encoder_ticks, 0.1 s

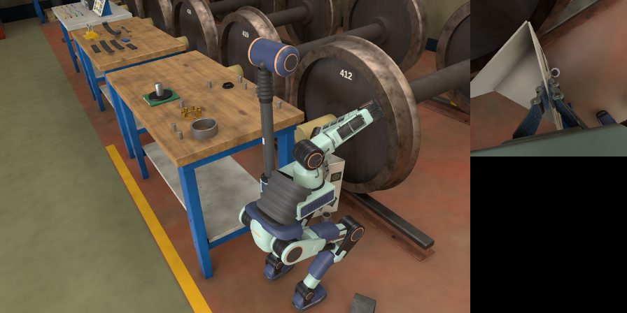R joints 10 72 56 124 70 -59 137, 396 242 400, 27 1 -96, -30 -95 -9, 3. Torso joints 16. Base. Camera -941 -1036 1730, 42 72 -55, 83 -56 -9
2162,2868,2690,3454,2843,1381,3610,3,16,0,0,2048

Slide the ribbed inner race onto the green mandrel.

2154,2864,2688,3453,2861,1364,3613,0,16,0,0,2048
